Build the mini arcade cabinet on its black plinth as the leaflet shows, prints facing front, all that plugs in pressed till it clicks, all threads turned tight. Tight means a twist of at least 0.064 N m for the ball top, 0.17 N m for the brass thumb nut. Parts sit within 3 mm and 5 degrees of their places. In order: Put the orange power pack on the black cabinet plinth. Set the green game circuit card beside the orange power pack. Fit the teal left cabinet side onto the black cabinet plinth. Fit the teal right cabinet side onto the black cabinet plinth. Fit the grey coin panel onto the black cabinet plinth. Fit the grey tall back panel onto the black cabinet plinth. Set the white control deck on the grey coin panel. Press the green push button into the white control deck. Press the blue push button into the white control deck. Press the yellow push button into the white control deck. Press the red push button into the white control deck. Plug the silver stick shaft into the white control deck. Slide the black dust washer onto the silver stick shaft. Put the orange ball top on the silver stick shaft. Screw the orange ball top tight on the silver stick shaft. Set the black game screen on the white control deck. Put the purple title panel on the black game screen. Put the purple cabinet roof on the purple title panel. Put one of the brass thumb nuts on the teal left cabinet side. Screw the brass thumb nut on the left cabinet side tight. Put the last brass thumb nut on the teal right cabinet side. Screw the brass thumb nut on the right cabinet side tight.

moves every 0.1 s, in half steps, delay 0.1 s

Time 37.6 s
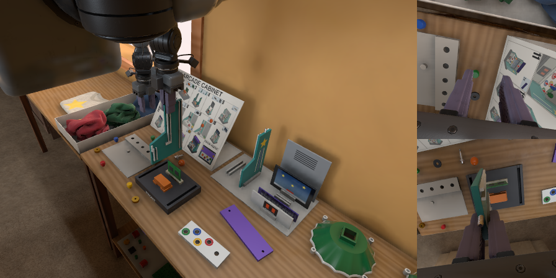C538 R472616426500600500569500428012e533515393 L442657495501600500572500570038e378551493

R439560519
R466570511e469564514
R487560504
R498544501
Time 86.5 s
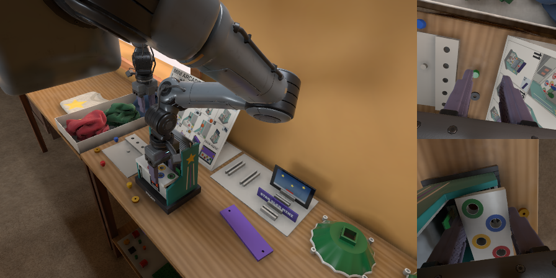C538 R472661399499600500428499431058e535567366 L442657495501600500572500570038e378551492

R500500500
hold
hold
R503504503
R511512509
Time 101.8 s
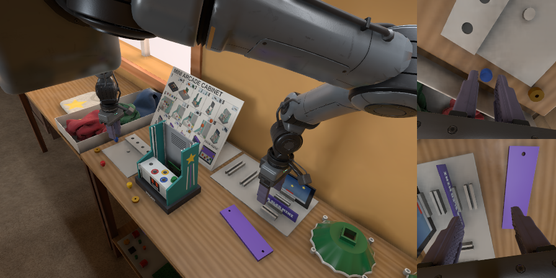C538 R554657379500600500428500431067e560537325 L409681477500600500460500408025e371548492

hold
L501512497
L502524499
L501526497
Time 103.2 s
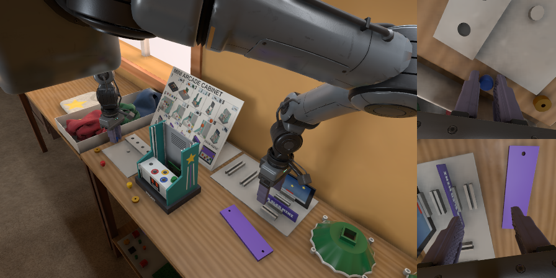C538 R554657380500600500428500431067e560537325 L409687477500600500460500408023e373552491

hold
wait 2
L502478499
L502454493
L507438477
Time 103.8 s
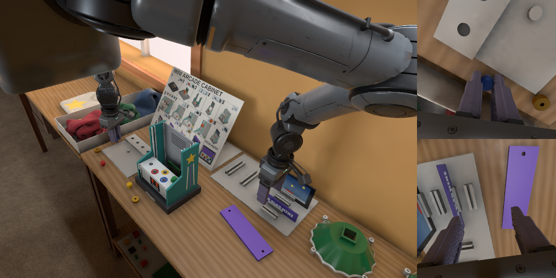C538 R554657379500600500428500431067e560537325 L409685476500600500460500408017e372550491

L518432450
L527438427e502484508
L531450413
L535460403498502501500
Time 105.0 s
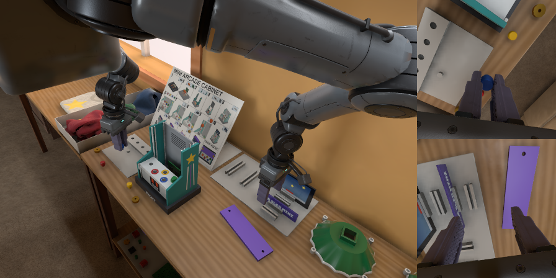C538 R554657380500600500428500431067e560537325 L431656427500600500458500409017e402559489

L587468437501502502500e651480455
L589470443e654452450
L590474445e640438444
L589490443e612454436
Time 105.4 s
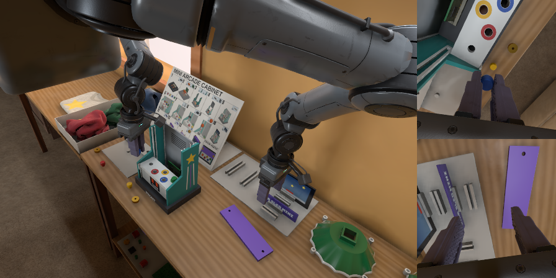C538 R554657380500600500428500431067e560537325 L452648411500600500456500410017e434556478

L586512446498502501500e572488436
L563544459
L537564476499502498500e503544463
L514560491e489544478
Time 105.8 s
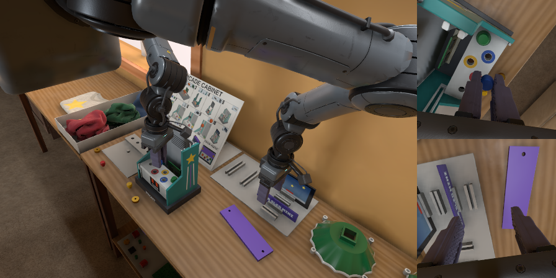C538 R554657379500600500428500431067e560537325 L470651400498600500456499410017e452552465

L504546499
L501524502
hold
hold
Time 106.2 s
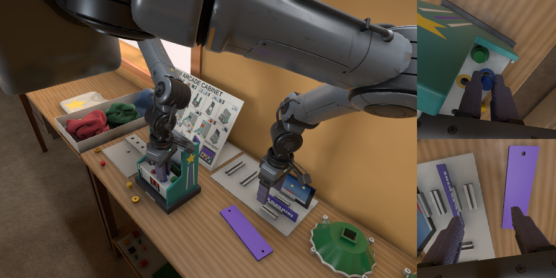C538 R554657380500600500428500431067e560537325 L472661399500600500455500411017e450559461

hold
L500502500
L499502503
L499504503
L499508503
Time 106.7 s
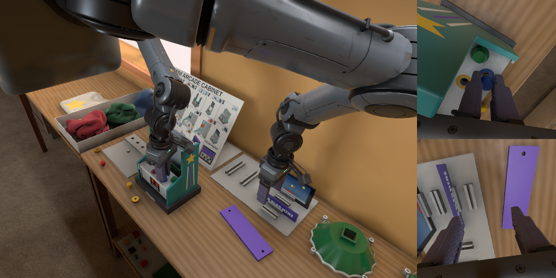C538 R554657380500600500428500431067e560537325 L472661399500600500455500411017e450559462

L500510500
L500512500
L499510498
L499512498
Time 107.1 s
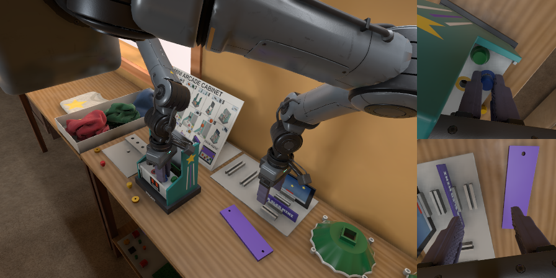C538 R554657380500600500428500431067e560537325 L472663399500600500455500411017e449560461

L497514499
L497516499
L498520501
L498522501
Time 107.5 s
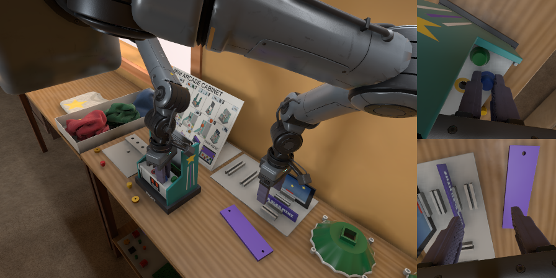C538 R554657380500600500428500431067e560537325 L472664399500600500455500411017e449561461

L497522499
L497524499
L497528499
L499500498
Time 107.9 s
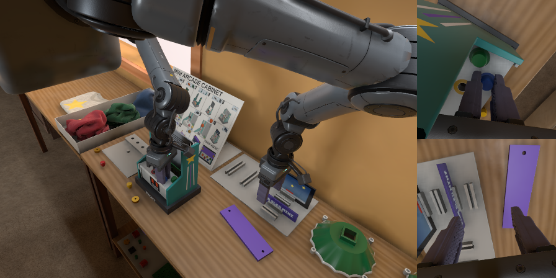C538 R554657380500600500428500431067e560537325 L472665399500600500455500411017e449561461

hold
R500498500
hold
hold
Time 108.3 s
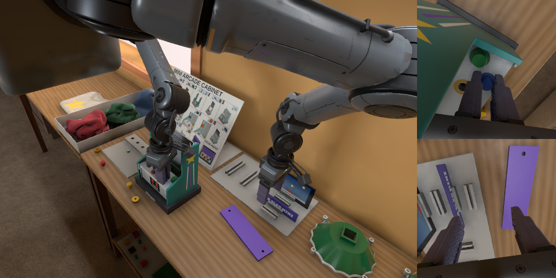C538 R554657380500600500428500431067e560537325 L472665399500600500455500411017e449561461

hold
L500500500500500500510
L498500501500500500508
hold
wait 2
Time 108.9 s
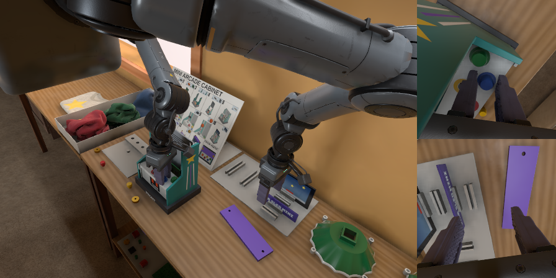C538 R554657380500600500428500431067e560537325 L472665399500600500455500411027e449561461

hold
hold
hold
R475488500500496500461 L499470503
R443476499500492500500 L494440506
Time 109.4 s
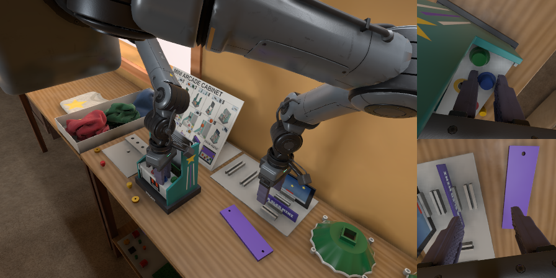C538 R554657380500600500428500431067e560537325 L472665399500600500455500411025e449561461

R418478500500486500500 L465436523
R401486497500482500500 L433448542
R386492498500480500500e498512526 L414468554
R386494498500476500500e495516539 L407488558
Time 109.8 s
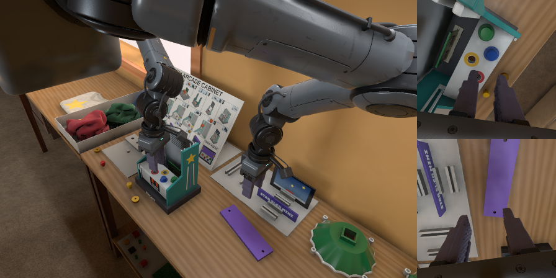C538 R537652379500600500435500424039e560537325 L464652404500600500455500411025e446555470

R389494499500474500500e492522549 L404498561
R387494500498474501500e487528560 L404502563
R387494506498472501500e483534572 L409506570
R389494514500470500500e472534586 L415506577e362486560
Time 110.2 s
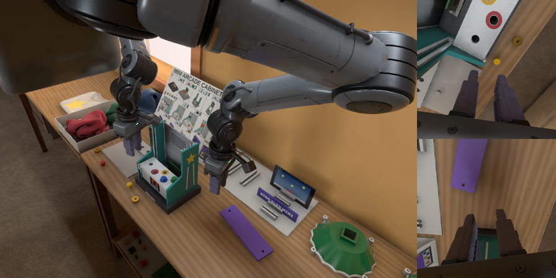C538 R511651379501600500451500413028e558542336 L443651418500600500455500411025e428551485

R390494522500468500500e462534600 L426504584e347476552
R392494529500468500500e449534606 L434504590e342466537
R395496539500470500500e438532609 L444504597e329470516
R399496546498470501500 L450504601e345466500
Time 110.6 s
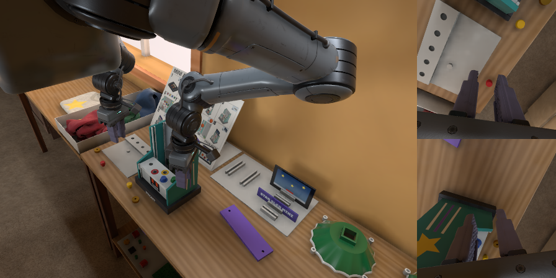C538 R487649383501600501474501404028e550550357 L426652436500600500455500411025e396545496

R401494552498468501500 L456504608e383454495
R405492557500468500500 L463504610e412452492
R405496559500470500500e409490598 L465508603
R405502557500472500500e406486588 L467512594
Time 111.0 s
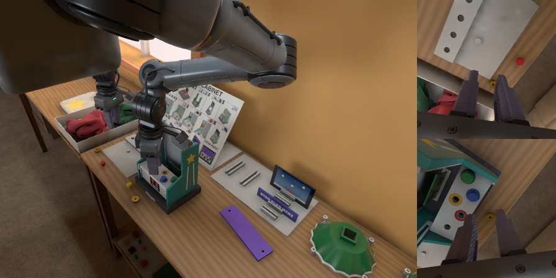C538 R467648393500600500495500400028e532555380 L417652457500600500455500411025e368536495

R410520555500472500500e407508558 L475518575
R417544549501472502500e413532531 L484522549
R439570538501476502500e429556501 L493514523
R460590525500478500500e447576472 L498504507
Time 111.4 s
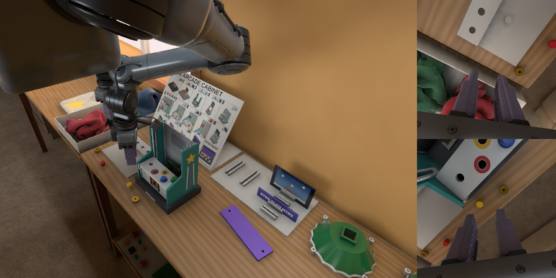C538 R444653407500600500520500402028e511557395 L411656476500600500455500411025e361533493

R480598510502480499500e462582453
R494596502502484499500e475574445
R504578499500490500500e483556453
R506556498500494500500e489536466
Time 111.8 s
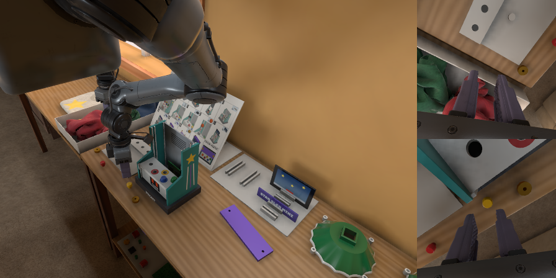C538 R438674411500600500535500406028e501573386 L410657477500600500455500411025e361533493

R504530499e496520480
R502510499
hold
hold
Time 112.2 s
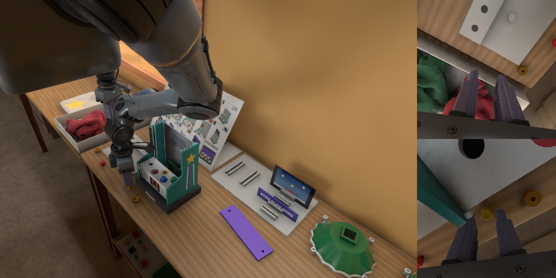C538 R438681411500600500537500407028e499578382 L410657477500600500455500411025e361533493

R502512499
R504524499
R502524499
R502520499e496510489
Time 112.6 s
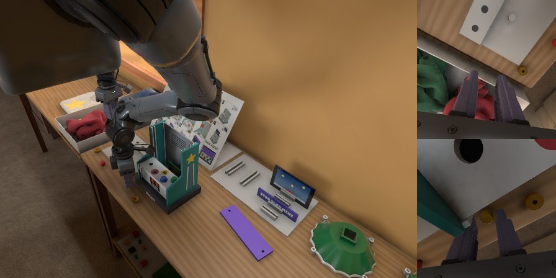C538 R439684411500600500537500407028e498579381 L410657477500600500455500411025e361533493

R500512500
R499504498
hold
hold
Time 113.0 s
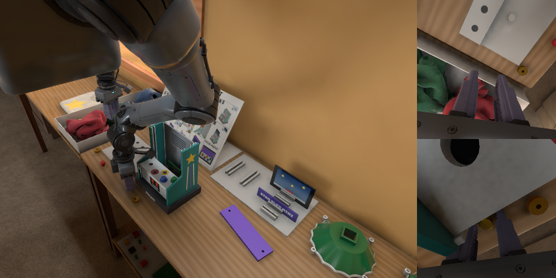C538 R439687411500600500537500407028e497580380 L410657477500600500455500411025e361533493

R502500499500500500472
hold
hold
hold
hold
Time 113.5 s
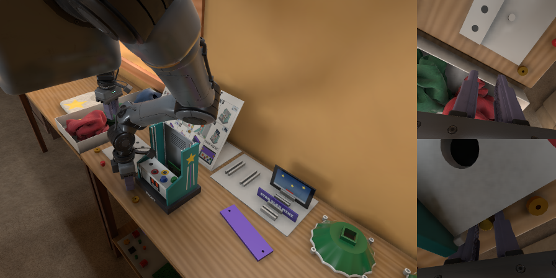C538 R439687411500600500537500407024e498580380 L410657477500600500455500411025e361533493

hold
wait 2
R500476500500504500500
R498452501500510500500
R500430500500530500500
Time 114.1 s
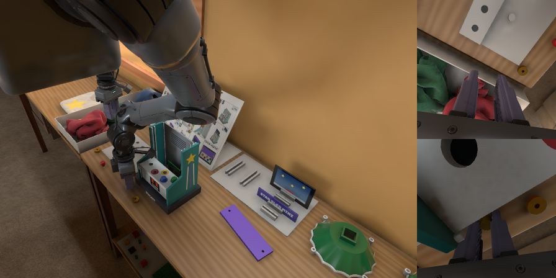C538 R439685411500600500536500407017e499580380 L410657477500600500455500411025e361533493

R500414500500550500500
R506412500500564500500e521496493
R513416500500572500500e524474518
R525424499500574500500e535450537
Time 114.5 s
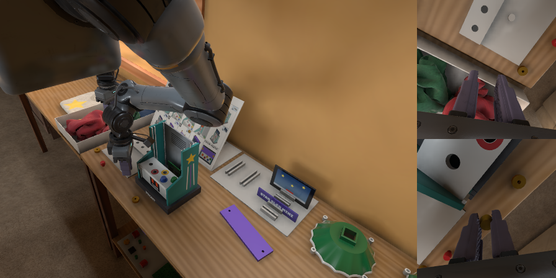C538 R439669411500600501509501400017e504579378 L410657477500600500455500411025e361533493

R537436497497574499500e544438541
R555456493497574499500e556432533
R568476491498574501500e565428520
R579494490498574501500e569432506
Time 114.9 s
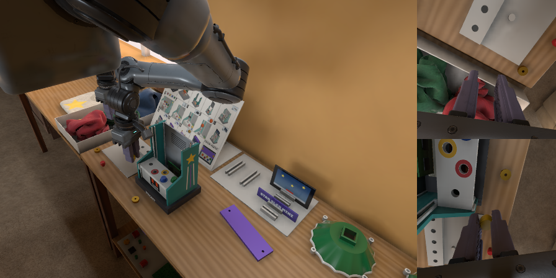C538 R448653410501600501448501415017e514567386 L410657477500600500455500411025e361533493

R581508491498572501500e566458482
R581522491500564500500e560492456
R573530492500552500500e550508447
R546536494500534500500
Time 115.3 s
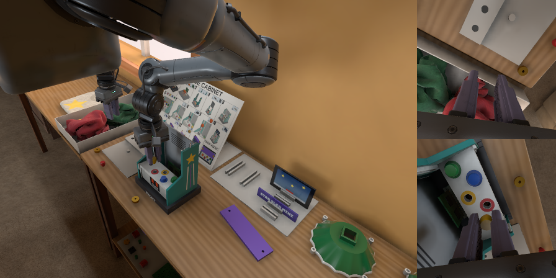C538 R466654408501600500411501454017e528558382 L410657477500600500455500411025e361533493

R518534498500514500500e506524473
R504522499500504500500
hold
hold
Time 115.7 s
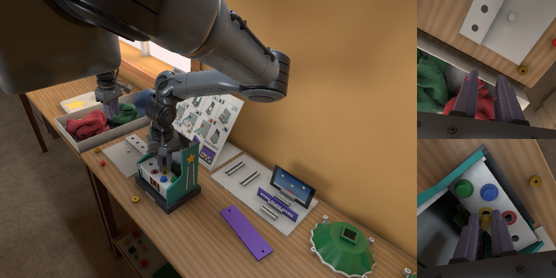C538 R472661407500600499405500469017e532562375 L410657477500600500455500411025e361533493

hold
hold
R498502501
R498504501
R500506500
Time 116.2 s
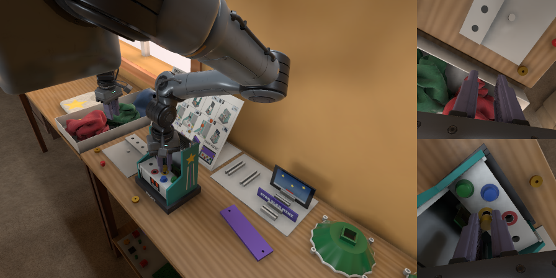C538 R472661407500600500405500469017e532562375 L410657477500600500455500411025e361533493

R500510500
R500510500
R500510500
R500512500
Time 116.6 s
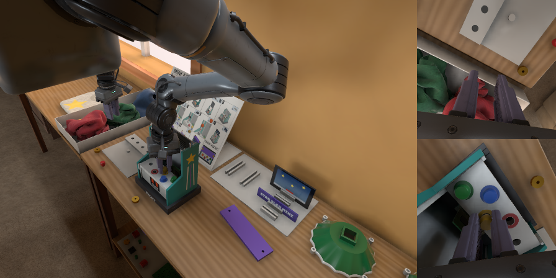C538 R472663407500600500405500469017e531563375 L410657477500600500455500411025e361533493

R500512500
R500514500
R500518500
R500520500
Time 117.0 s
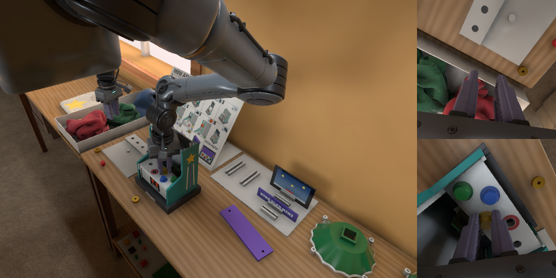C538 R472664407500600500405500468017e531563375 L410657477500600500455500411025e361533493

R500522500 L498500501
R500522500
R500526500
R498500501500500500500
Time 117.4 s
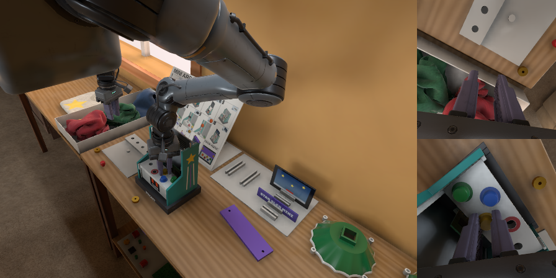C538 R472665407500600500405500468017e530564375 L411657477500600500455500411025e361533493

hold
hold
hold
hold
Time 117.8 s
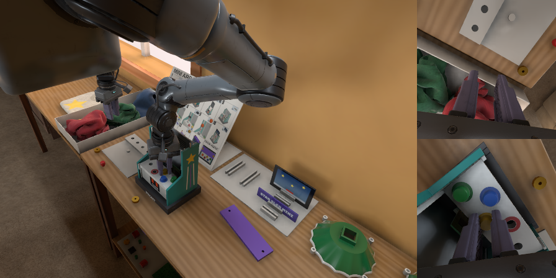C538 R472665407500600500405500468017e530564375 L410657477500600500455500411025e360533493

hold
R498500501500500500510
R500500500500500500508
hold
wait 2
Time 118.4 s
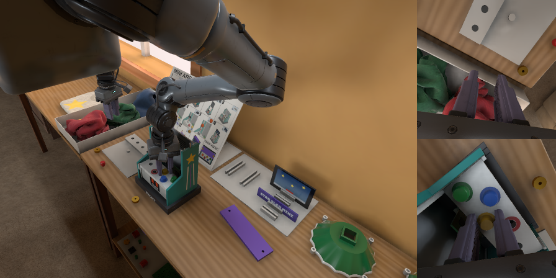C538 R472665407500600500405500468027e530564375 L410657477500600500455500411025e361533493

hold
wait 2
R500470500 L497504471500504500500
R500438500 L495512443500510500500
R502414499e522446523 L492530421500516500500e511536496
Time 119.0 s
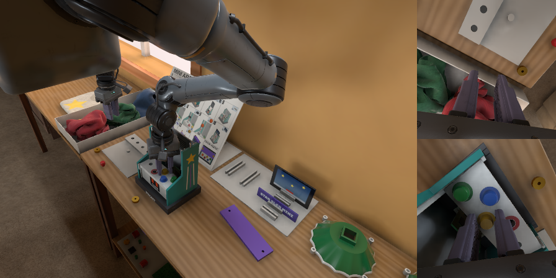C538 R472664407500600499405500468025e531563375 L410657477500600500455500411025e361533493

R501398502e523408545 L493546410500522500500e522552495
R502390499500500500500e520380557 L492554406500526500500
R510392497e519370547 L492556408500526500500
R530400489e529382514 L492556413500522500500
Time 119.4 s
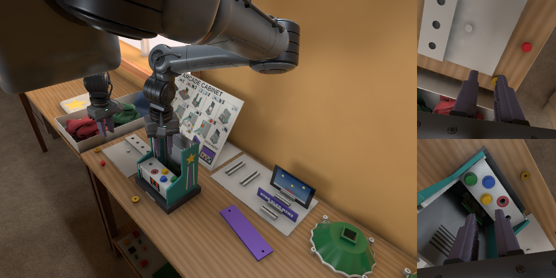C538 R472641407500600500405500468025e536545383 L408666456499600500440500420025e366543492

R555416481e550410472 L493554423499518498500
R582450473e564442436 L495550445499514498500
R597484468 L497542470500508500500
R604510465 L500522487
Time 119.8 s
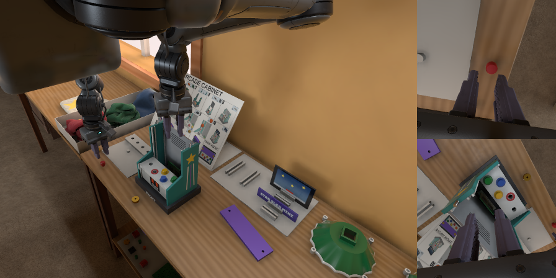C538 R484623403500600500405500469025e546524378 L407679439500600500429500429025e375556489

R604522465
R603528466 L498500501
R603530466
R604530465
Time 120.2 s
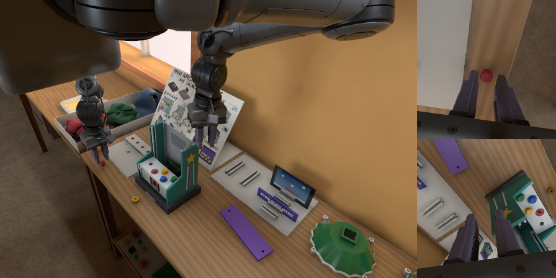C538 R507627396500600500405500469025e558523355 L407681438500600500428500430025e377559488

R604528465
R603528466
R601532467
R599540467
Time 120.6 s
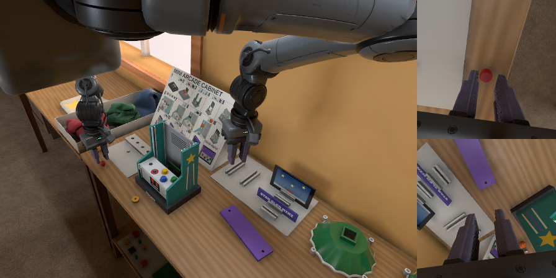C538 R530633388500600500405500469025e562524335 L407681438500600500428500430025e376559488

R591552470e499510465
R571568474e497524484
R552576484e493548490
R528572489
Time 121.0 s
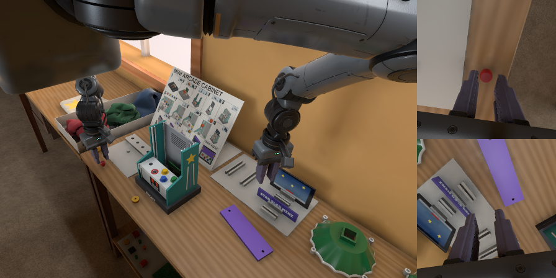C538 R550645381500600500405500469025e562527326 L407681438500600500428500430025e377559488

R513556496
R504530501
hold
hold
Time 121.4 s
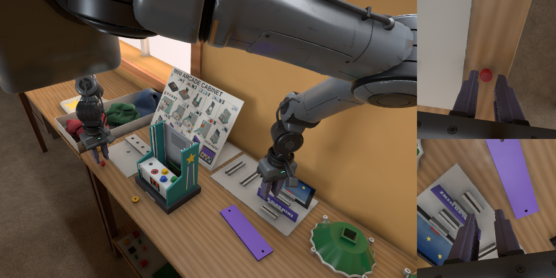C538 R554657380500600500405500468025e561535327 L406681438500600500428500430025e377559488

hold
L501512502
L500524500
L501526497
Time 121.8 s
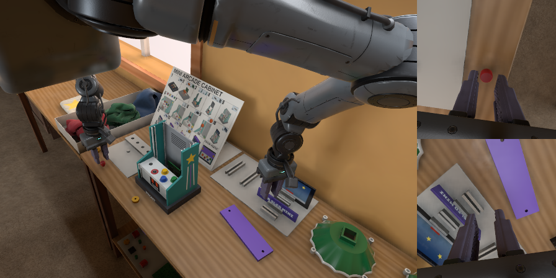C538 R554657380500600500405500469025e561535327 L406683438500600500428500430025e377559488

L500520500
L501510502
hold
hold
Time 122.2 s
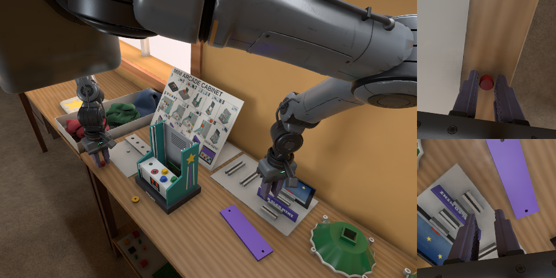C538 R554657380500600500405500469025e561535327 L407687438500600500428500430025e379562486

hold
L500500500500500500475
hold
hold
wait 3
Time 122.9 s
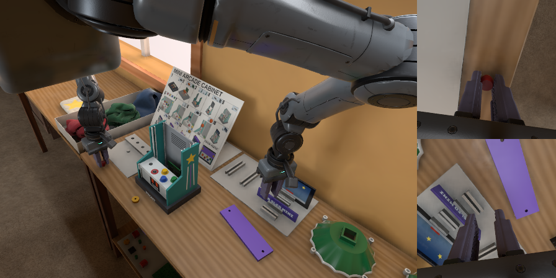C538 R554657380500600500405500469025e561535327 L407687438500600500428500430017e379562486

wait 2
L503478495
L507456487
L523450466
L542452439500498500500
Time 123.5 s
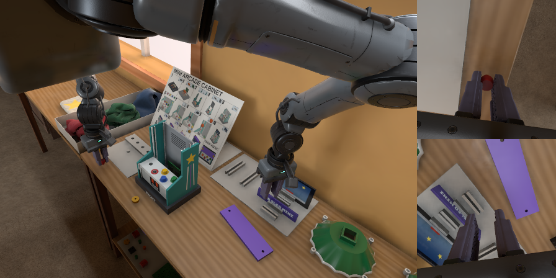C538 R554657380500600500405500469025e561535327 L407682436500600500428500430017e378560488

L557456420
L562460416500498500500
L570462422500496500500
L577460432501496502500
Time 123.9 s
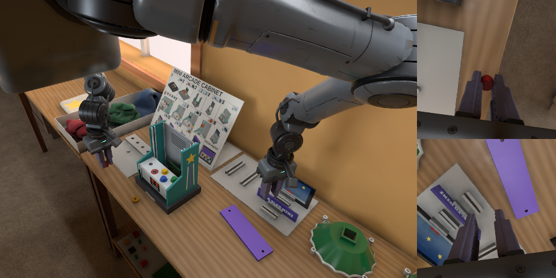C538 R554657380500600500405500469025e561535327 L419672420500600500429500429017e387566484

L588460447501496502500
L598462465e606528458
L603462482501496502500e631490476
L605466494e643452489
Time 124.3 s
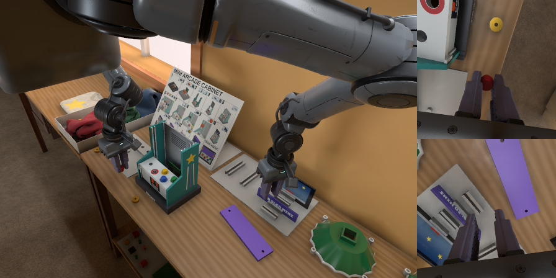C538 R554657380500600500405500469025e561535327 L438663408500600500431500427017e407576475

L599476501502496499500e630434493
L585488503e593446490
L553508502e545478488
L523524501
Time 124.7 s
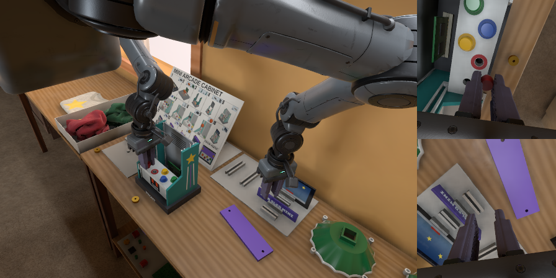C538 R554657380500600500405500469025e561535327 L458658407500600501433501426017e434565472

L506520500
L502506499500500500500
hold
hold
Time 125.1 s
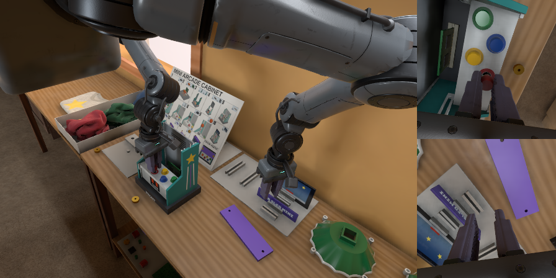C538 R554657380500600500405500469025e561535327 L463661408500600501433500425017e435565471

hold
L500502500
L498504501
L498506501498500501500
L498510501
